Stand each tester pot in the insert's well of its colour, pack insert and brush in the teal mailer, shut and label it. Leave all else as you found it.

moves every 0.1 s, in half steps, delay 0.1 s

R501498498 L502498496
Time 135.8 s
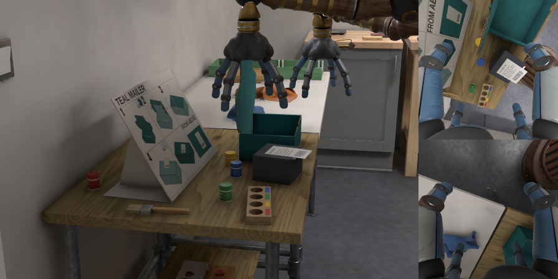C516 R599610776500600500441500420195t500390679i609500679m500609679r391500679e673546702 L529589654500600500559500580195t500610679i610500679m500390679r390500679e633527649

Le492510488
L499500497e488530467
R500496496 Le483540453
Le482540451
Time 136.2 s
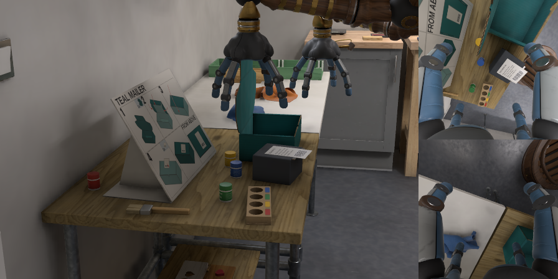C516 R599610776500600500441500420195t500390679i609500679m500609679r391500679e673546702 L529589654500600499559501581195t500610679i610500679m500390679r390500679e633530645

Le482536451
Le479532452
Le479530454
Le478526456
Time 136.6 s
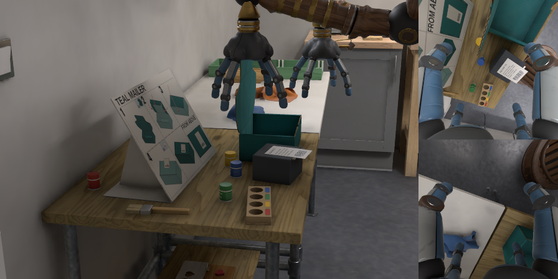C516 R599610776500600500441500420195t500390679i609500679m500609679r391500679e673546702 L529589654500600499559501580195t500610679i610500679m500390679r390500679e629540631

L502498496e477522457
Le478520460
L502500496e477518462
Le476516464
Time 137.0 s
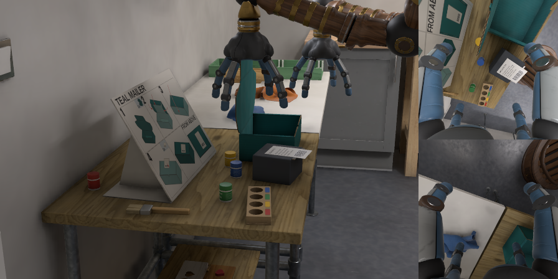C516 R599610776500600500441500420195t500390679i609500679m500609679r391500679e673546702 L529589654500600499559501581195t500610679i610500679m500390679r390500679e626544623

Le478512466
Le479510469
Le479508469
Le480508472
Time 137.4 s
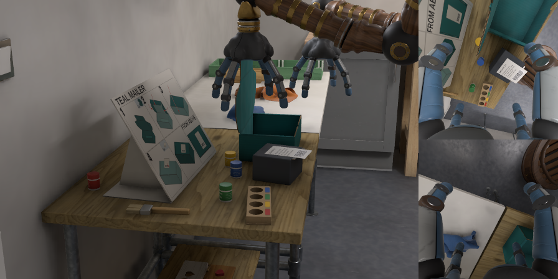C516 R599610776500600500441500420195t500390679i609500679m500609679r391500679e673546702 L529589654500600499559501580195t500610679i610500679m500390679r390500679e622548615

Le481506474
Le480506476
Le479504478
Le481504479
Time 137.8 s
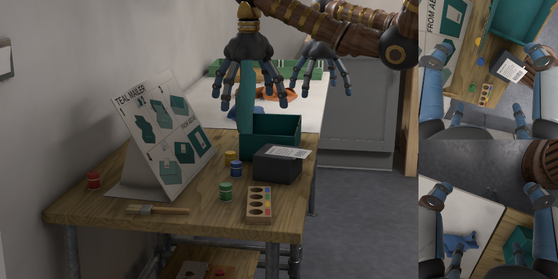C516 R599610776500600500441500420195t500390679i609500679m500609679r391500679e673546702 L529589654500600499559500580195t500610679i610500679m500390679r390500679e617550607

L502500496
hold
hold
R510484498488502508500t500503500i497500500m500497500r503500500 L497496492530514487500t500497500i497500500m500503500r504500500
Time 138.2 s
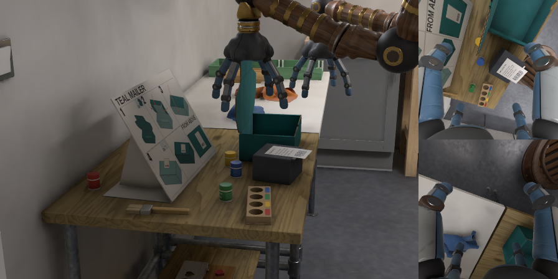C516 R599610776500600500441500420195t500390679i609500679m500609679r391500679e673546702 L529590654500600500559500580195t500610679i610500679m500390679r390500679e616551605

R517472496475506518500t500505500i495500500m500495500r505500500 L494494484561528474500t500491500i491500500m500509500r509500500
R519464497472506520500 L491494476575532472500t500488500i488500500m500512500r512500500
R519466497472506519500t500504500i496500500m500496500r504500500 L490494478576530474500t500490500i489500500m500511500r511500500
R516470498473504517500t500503500i496500500m500496500r504500500 L493496482569524482500t500492500i489500500m500511500r511500500
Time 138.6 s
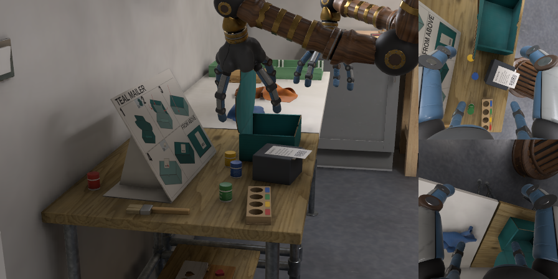C516 R602604775488598484439480423189t500395679i604500679m500604679r396500679e675546705 L528588652520590539570459558179t500599679i599500679m500401679r401500679e613551600

R515476500476504516500t500503500i496500500m500496500r504500500 L493496486560518487500t500495500i489500500m500511500r511500500e469496480
R515478500477504514500t500502500i496500500m500496500r504500500 L494498489558516488500t500495500i489500500m500511500r511500500e464496472
R515476496477504512500t500503500i496500500m500496500r504500500 L497498488559514490500t500494500i489500500m500511500r511500500e463494469
R514474497477504512500t500503500i496500500m500496500r504500500 L497498488560512491500t500493500i489500500m500511500r511500500e461492468
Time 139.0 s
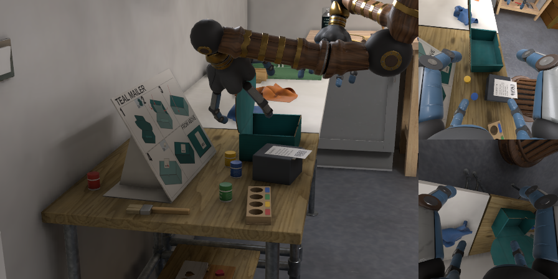C516 R604599775476591467440460431181t500399679i599500679m500599679r401500679e675544708 L527587651537561570570432522158t500592679i586500679m500414679r414500679e606551595

R514476497477504512500t500503500i496500500m500496500r504500500 L497498488560510493500t500492500i489500500m500511500r512500500e459492469
R514478497479502513500t500503500i496500500m500496500r504500500 L497500488557506494500t500491500i489500500m500512500r512500500e458490471
R514480497480502511500t500503500i496500500m500496500r504500500e508490527 L498500490554504495500t500491500i488500500m500512500r512500500e456488470
R512480503484504506500t500503500i496500500m500496500r504500500e518490534 L493498491540504502500t500491500i488500500m500512500r512500500e455486468
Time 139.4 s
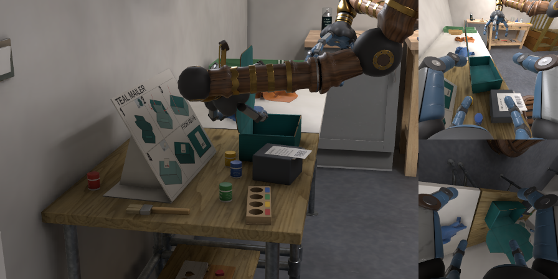C516 R606593774467582454443444440171t500403679i594500679m500594679r406500679e675543712 L526586650545523586567427484135t500582679i573500679m500427679r428500679e598549588

R508482512492502494500t500503500i496500500m500496500r504500500e517484542 L484500482504508521500t500491500i488500500m500512500r512500500e469490476
R503482519501500483500t500503500i496500500m500496500r504500500e511478550 L477500477472512540500t500491500i488500500m500512500r512500500
R502482520505500478500t500504500i496500500m500496500r504500500e510474552 L473496477460516548500t500489500i488500500m500512500r512500500
R504484521506500476500t500504500i496500500m500496500r504500500e508470551 L473498477458520547500t500488500i488500500m500512500r512500500
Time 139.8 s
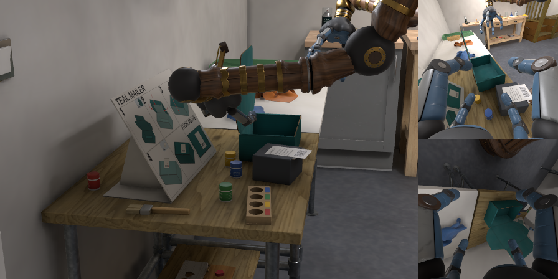C516 R607590776473583451438446443163t500407679i590500679m500590679r410500679e679540720 L522586646547534582578442479110t500570679i559500679m500441679r442500679e593547583

R503484523506500476500t500504500i496500500m500496500r504500500e505468554 L473498477459524545500t500488500i487500500m500513500r513500500e475490492
R501484522505502478500t500503500i496500500m500496500r504500500e503466554 L473498477458528543500t500488500i487500500m500513500r513500500e470488483
R502482520505502478500t500503500i496500500m500496500r504500500e501462553 L473500477457530540500t500487500i487500500m500513500r512500500e465484480
R502484520507500479500t500504500i496500500m500496500r504500500e496458550 L474500480458532536500t500487500i494500500m500506500r506500500e462480482
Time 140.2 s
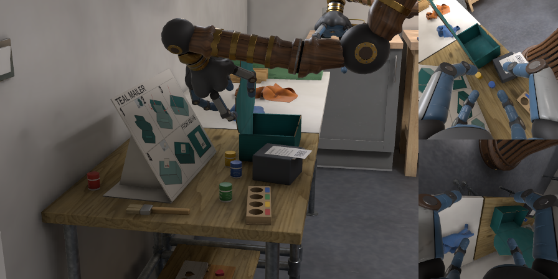C516 R608587782488588454429460442154t500412679i585500679m500585679r415500679e682534731 L515588640542572556591464477080t500555679i544500679m500456679r456500679e589546581

R503484519507500479500t500504500i496500500m500496500r504500500e493458547 L474500480461532531500t500487500i495500500m500505500r505500500e456476481
R503484519506502481500t500504500i496500500m500496500r504500500e491460542 L481500479462532527500t500497499i497500499m500503499r503500499e458478477
R503488512509502489500t500503500i496500500m500496500r504500500e500478526 L508494475474528524500t500493497i485500495m500514495r514500495e484494461
R504490506514502497500t500504500i496500500m500496500r504500500e510498507 L539488475491522520500t500497500i499500500m500501500r501500500e515510445
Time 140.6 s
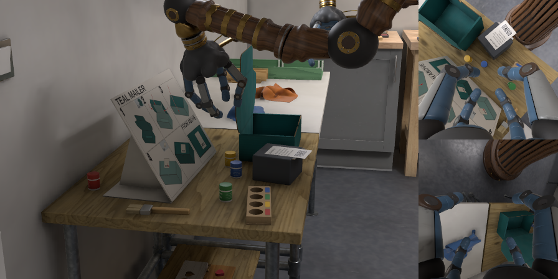C516 R609584787501591459424475441145t500416679i581500679m500581679r419500679e681526740 L510589634532592523590477463061t500543679i538500679m500462679r463500679e581542576

R506490501515504500500t500504500i496500500m500495500r504500500 L555486474499520517500r498500501e529514443
R506490501515504500500t500504500i495500500m500495500r505500500 L558486473498522514500t500498501e526510444
R504494502515504500500t500503500i495500500m500495500r505500500 L554486475499522513500t500496499i495500498m500505498r505500498e519506445
R502494505515504500500t500503500i495500500m500495500r505500500 L552488477497522512500t500498500i501500500m500499500r499500500e519504447
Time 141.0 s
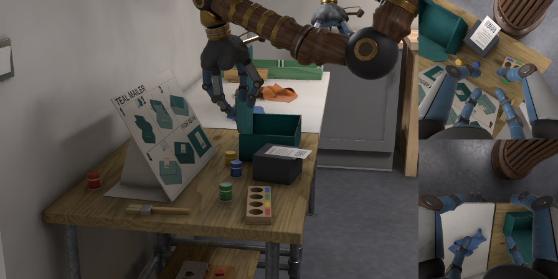C516 R610582788501595470422482440135t500421679i576500679m500576679r424500679e685528739 L521586628522596515585489449055t500539679i537500679m500464679r464500679e588546563

R502494505516504498500t500503500i495500500m500495500r505500500 L552488475497524512500e519502447
R503494503518504499500t500504500i495500500m500495500r505500500 L555488474495524511500e519500445
R503492503517504501500t500504500i495500500m500495500r505500500 L560486472494524513500e518496443
R505490504517504501500t500505500i495500500m500495500r505500500 L564484469494528515500e518494438
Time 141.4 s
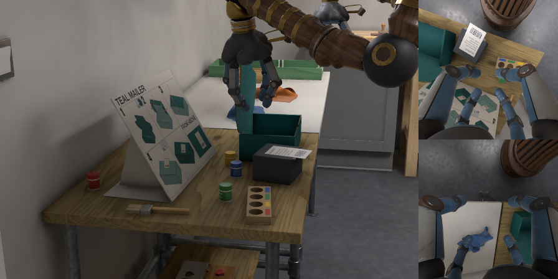C516 R610582790501598482420490441126t500425679i570500679m500570679r430500679e688532736 L532583623513599509576496435054t500537679i537500679m500464679r464500678e595547551

R507492505520504500500t500505500i495500500m500495500r505500500 L567482466492530514500e516490437
R507492505522506501500t500505500i495500500m500495500r505500500 L570482463490530513500e504478425
R505492504520506500500t500505500i495500500m500495500r505500500 L564484467491528511500e488466421
R502494501511502500500t500505500i495500500m500495500r505500500 L537492479494516504500e483474453
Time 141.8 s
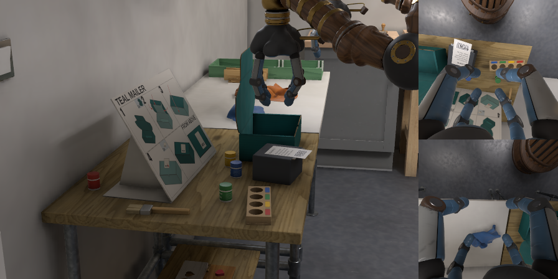C516 R611580792500600497417498444114t500431679i565500679m500565679r435500679e691535733 L547580616501600502560501420054t500537679i537500679m500463679r463500679e601545535

Rt500505500i495500500m500495500r505500500 Le486490492
R500502500t500505500i495500500m500495500r505500500
Rt500505500i495500500m500495500r505500500
Rt500505500i494500500m500494500r506500500 L503498499500500500500
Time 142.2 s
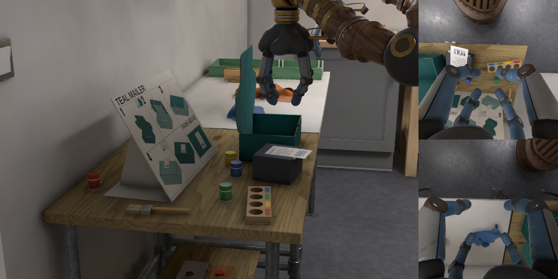C516 R610580792500600500417500444102t500437679i559500679m500559679r441500679e691536731 L549579614500600500556500417054t500537679i537500679m500463679r463500679e599542529

Rt500506500i494500500m500494500r506500500
R506496496t500506500i494500500m500494500r506500500
R506496496t500506500i494500500m500494500r506500500
Rt500506500i494500500m500494500r506500500
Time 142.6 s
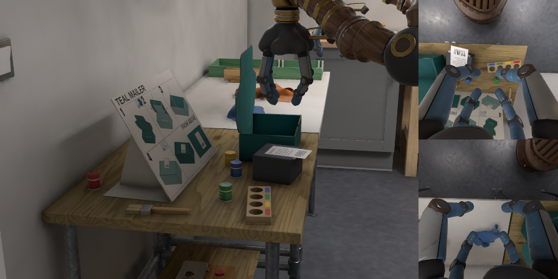C516 R611579792500600500417500444089t500444679i553500679m500552679r447500679e692536731 L549579614500600500556500417054t500537679i537500679m500463679r463500679e600542528

Rt500506500i494500500m500494500r506500500
Rt500506500i494500500m500494500r506500500
Rt500506500i494500500m500494500r506500500
Rt500506500i494500500m500494500r506500500
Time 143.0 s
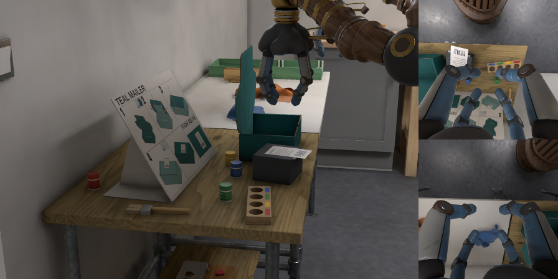C516 R611580792500600500417500444074t500452679i546500679m500545679r454500679e692536731 L549579614500600500556500417054t500537679i537500679m500463679r463500679e599542529

Rt500506500i494500500m500494500r506500500 B505506500
Rt500506500i494500500m500494500r506500500 B514516500
Rt500506500i494500500m500494500r506500500 B524527499
Rt500506500i494500500m500494500r506500500 B531535499
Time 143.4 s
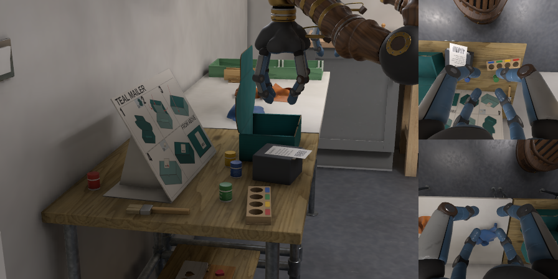C516 R607579791499600499417499444060t500459679i539500679m500538679r461500679e688536730 L545578613499600500556500417054t500537679i537500679m500463679r463500679e595542528

Rt500506500i494500500m500494500r506500500 B536540500
Rt500506500i494500500m500494500r506500500 B536541500
Rt500506500i494500500m500494500r506500500 B532536500
Rt500506500i494500500m500494500r506500500 B524528500
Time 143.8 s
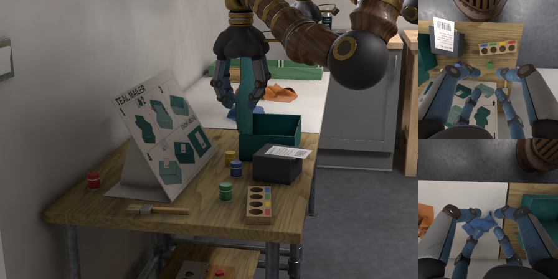C516 R581580786500600500417500444045t500467679i532500679m500532679r468500679e666536726 L519580608501600500556500417054t500537679i537500679m500463679r463500679e573542523

Rt500506500i494500500m500494500r506500500 B515517500
Rt500506499i494500499m500494499r506500499
Rt500506499i494500499m500494499r506500499
Rt500505500i494500500m500494500r506500500
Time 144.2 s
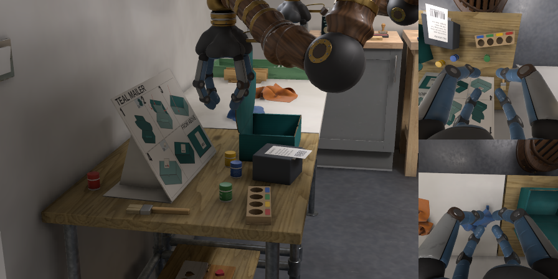C516 R575579784500600500417500444031t500474679i525500679m500525679r475500679e656537723 L512579606500600500556500417054t500537679i537500679m500463679r463500679e563542521

Rt500504500i495500500m500495500r505500500
Rt500504500i495500500m500495500r505500500
Rt500505500i494500500m500494500r506500500
Ri494500500m500495500r506500500
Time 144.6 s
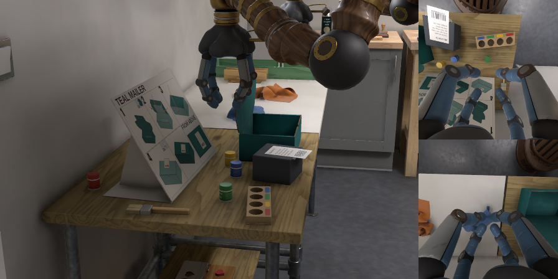C516 R575580785500600499417500444020t500479679i519500679m500519679r481500679e656536724 L513579607500600500556500417054t500537679i537500679m500463679r463500679e563542521

Rt500504501i494500500m500494500r506500500
Rt500505500i494500499m500494499r506500499
Rt500505500i494500500m500494500r506500500
Rt500506499i494500499m500494499r506500499
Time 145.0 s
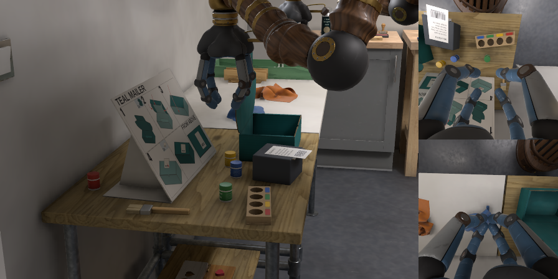C516 R575579784500600500417500444008t500485679i513500679m500513679r487500679e655536723 L513579606500600500556500417054t500537679i537500679m500463679r463500679e563542521

R500504500t500506499i494500499m500493499r506500499 L501504498
R501514498t500506500i494500499r506500499e497512503 L501514498e496516505
R501524498t500507499e497526503 L501526498e496530505
R501536498t500505497i492500496m500491496r508500496e497536503 L503536499e496538505
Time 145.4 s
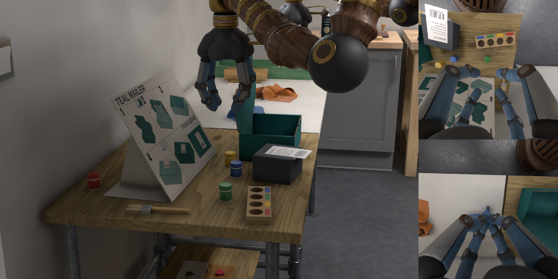C516 R575582784500600500417500444004t500488681i511500681m500512681r489500681e655537723 L513582607500600500556500417054t500537679i537500679m500463679r463500679e563543521

R503544499t500507496i490500495m500490495r510500495e497538501 L503544499e499540502
R503548497e497540501 L503548499e499542502
R503544499i490500495m500489495r510500495e497540501 L503546499e498542504
R501540498e497538503 L501542498e497542503
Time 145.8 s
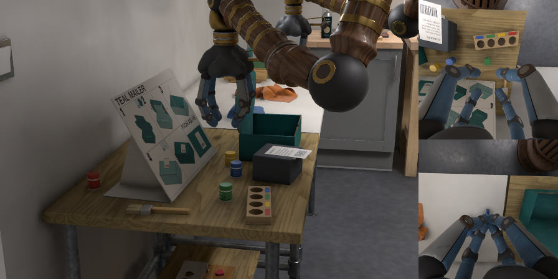C516 R575592784500600500417500444003t500488681i511500681m500511681r489500681e656546723 L513592607500600500556500417054t500537679i537500679m500463679r463500679e563552521

R501538498i491499495m501490495r509499495e497538503 L501538498e497540503
R503538499e497538503 L503538499e497540503
R503540499e497538503 L503540499e497540503
R501540498m500491495e497538503 L501540498e497540503
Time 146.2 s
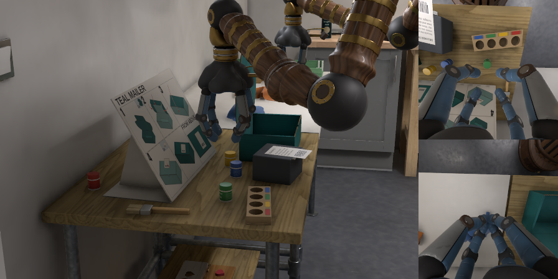C516 R575601784500600500417500444003t500488681i511499681m500511681r489499681e655556723 L513601607500600500556500417054t500537679i537500679m500463679r463500679e563561521

R501538498e497538503 L501538498e497540503
R503536499t500506496m500492495e497538503 L503538499e498540504
R503536499i492499495r508500495e497536503 L503536499e498540504
R501536498e497536503 L503536499e497540503
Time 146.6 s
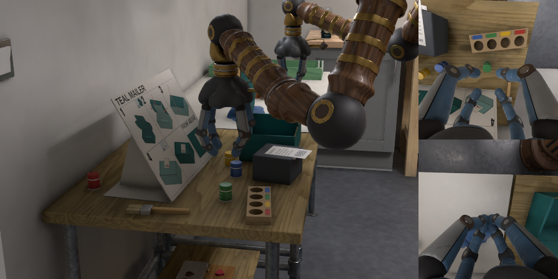C516 R575610784500600500417500444003t500488680i511499681m500511681r490499681e655565723 L513610607500600500556500417054t500537679i537500679m500463679r463500679e563570521

R501538498e496536505 L503538499e497540503
R502538501e497536503 L501538498e497540503
R502534501t500506497e497536503 L501536498e497540503
R501526498e498536506 L503528499e493540506
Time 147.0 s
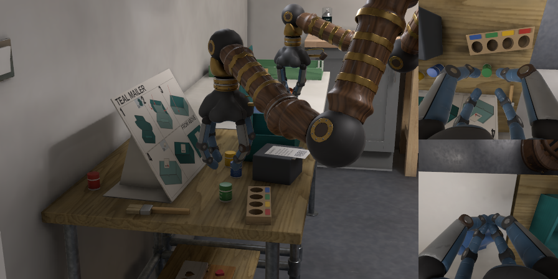C516 R575619785500600500417500444003t500488680i511499681m500511681r489500681e655573723 L513619607500600500556500417054t500537679i537500679m500463679r463500679e563579521

R501514498e498524506 L503514499e493528506
R503504499i493499496m500493496r507500496 L501504498
Rt500505497i493500496r507499496
hold
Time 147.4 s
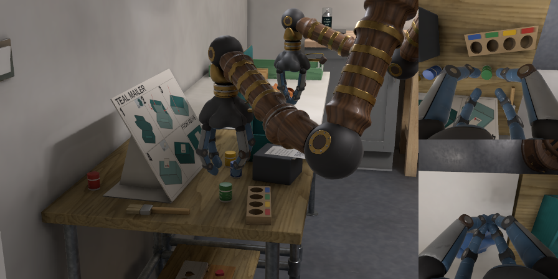C516 R575622784500600500417500444003t500488680i511499680m500511681r489499680e655579724 L513622607500600500556500417054t500537679i537500679m500463679r463500679e563585521

hold
Rt500505497
Rm500493496 L502492501500496500500e490498502
L504472502500490500500e474490500
Ri493499496r507500496 L503472503500486500500e464478489
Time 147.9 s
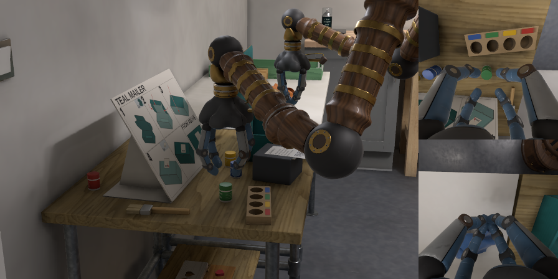C516 R575622784500600500417500444004t500488680i511499680m500511680r489499680e655579724 L513620607500600500558500419054t500537679i537500679m500463679r463500679e560584521

L502512501e463468471
Rm500494496 L501540498e469468465
Rt500505497i494499496r506500496 L502528496e485482480
Le495494496
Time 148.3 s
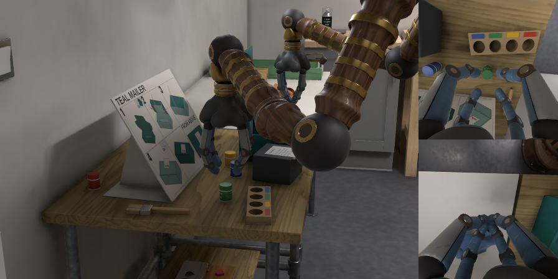C516 R575622784500600500417500444004t500488680i511499680m500511680r489499680e655579724 L513622607500600499562500422054t500537679i537500679m500463679r463500679e555578516

hold
Rt500504497
Ri494500497r506499497
hold
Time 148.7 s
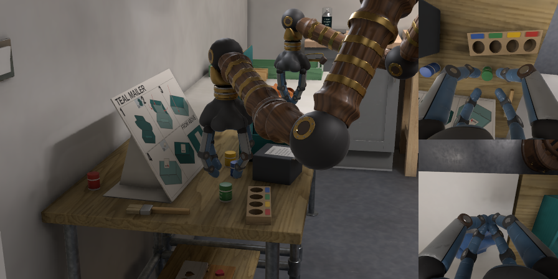C516 R575622784500600500417500444004t500488679i511499680m500511680r489499680e655579723 L513623607500600500562500422054t500537679i537500679m500463679r463500679e555578515

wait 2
Rt500501499i499500499m500499499r501500499 L496518500t500496500i496500500m500504500r504500500e483488493
L493538501t500495500e472474484
L494546499t500495500i495500500m500505500r504500500e469470482
L498542499t500495500i495500500m500505500r505500500e472474484
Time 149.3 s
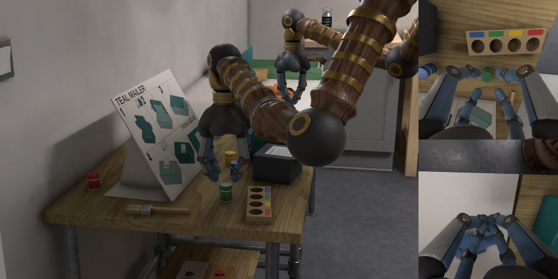C516 R575622784500600500417500444006t500487679i512499680m500512680r488499680e655579723 L512627607500600500562500422049t500534679i535500679m500465679r466500679e552575513

Rr502499499 L501532498t500495500i495500500m500505500e487486490
Rm501498499 L503522499t500495500i495500500m500505500r505500500e499496497
Rt500499498i499500497m501499497r501499497 L503510499t500495500i495500500m500505500r505500500
Rt500500498i497500497m501497497r503499497 L503502499t500495500i495500500m500505500r505500500
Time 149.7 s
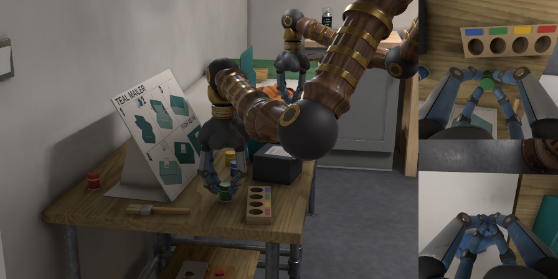C516 R575622784500600500417500444006t500487679i512499680m500512680r488499680e655579723 L511635607500600500562500422037t500528679i529500679m500471679r470500679e549571510

Lt500495500i495500500m500505500r505500500
Lt500495500i495500500m500505500r505500500
Lt500500499i500500499m500501500r505500500
L501498498t500498499i497500499m500503499r502500499
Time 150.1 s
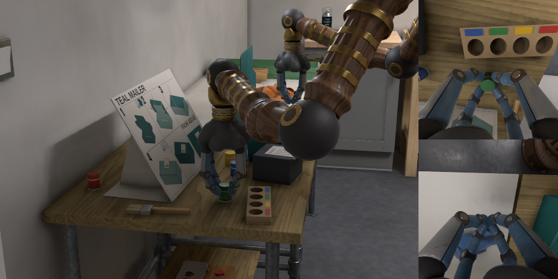C516 R575622784500600500417500444006t500486677i512499678m500511678r488498678e655579723 L512636607500600500562500422029t500524680i525500680m500475680r475500679e549571510

L501492498t500494497i491500496m500509496r507500496
Rt500502499 L503484499t500490496i486500494m500514493r511500494
Rr503499498 L507464499t500491496i488500494m500513494r510500495e482486497
L516448494t500492496e457458484
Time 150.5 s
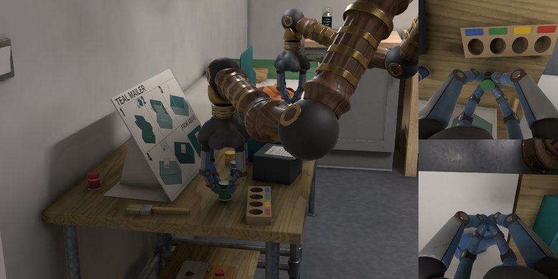C516 R575622784500600500417500444006t500486677i512499678m500511678r488498678e655579723 L512634607500600500562500422028t500523679i524500679m500475680r477500679e549571510

L538448482499498491500i488500494m501513494r511500495e443432466
Ri497501499 L565458469498496480500t500491496i487500494m501514493r512500494e448426458
L579474464498496473500t500490495i486501493m501516492r514500493e476448464
L576488465498496473500i485501492e487456468
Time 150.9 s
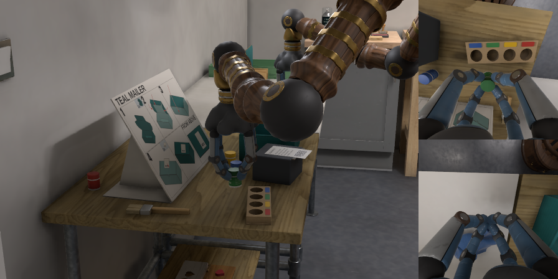C516 R575622784500600500417500444006t500486677i512499678m500511678r489498678e655579723 L520624604506600499563495423027t500523679i524500679m500476679r477500679e539559503

Ri497501498m501497498 L548496479499498482500e486468481
L518498493t500489495
hold
Rt500502500r503499499
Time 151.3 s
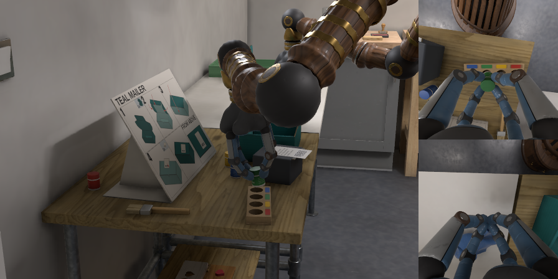C516 R575622784500600500417500444006t500486677i512499678m500511678r489498678e655579723 L531622599518598499563487424027t500523679i524500679m500476679r477500679e538552497

hold
hold
Rt500502499 L498508499
L493524501
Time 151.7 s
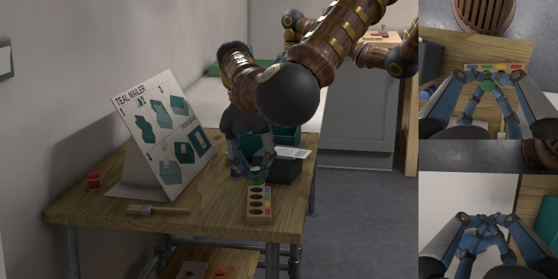C516 R575622784500600500417500444006t500486678i512499678m500511678r489498678e655579723 L531622599519598499563487424027t500523679i524500679m500476679r477500679e538552498

L493530501
L497526501
L502518501
L503512499
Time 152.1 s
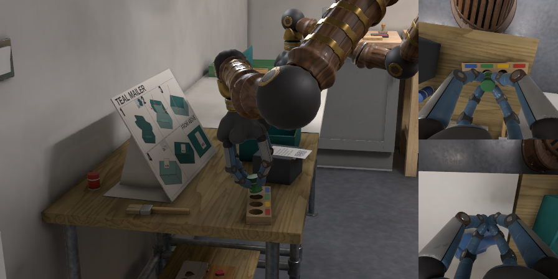C516 R575622784500600500417500444006t500486678i512499678m500511678r489498678e655579723 L529628599519598499563486424027t500523679i524500679m500476679r477500679e538554499

L498506499
L494504499
L498502499499498506500
L507502499501498518500
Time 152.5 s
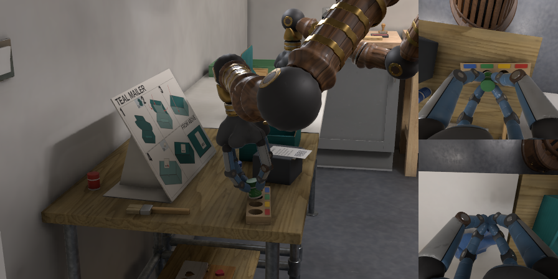C516 R575622784500600500417500444006t500486678i512499678m500511678r489498678e655579723 L528630599519598499564487424027t500522679i524500679m500476679r477500679e539554499

L514504497502500525500
Rm502497499 L518510499502500525500
L513514499501500518500
L507516499501500509500
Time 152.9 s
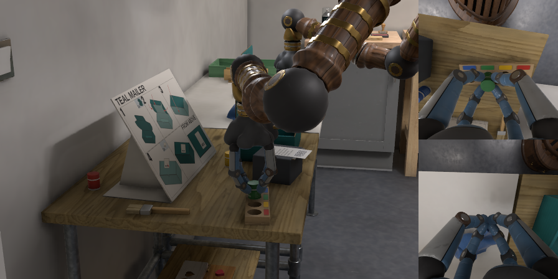C516 R575622784500600500417500444006t500486678i512499678m500512678r489498678e655579723 L530632599504600500565497424027t500522679i524500679m500476679r477500679e541554496

L503512499
L503506499
hold
Rm501497498
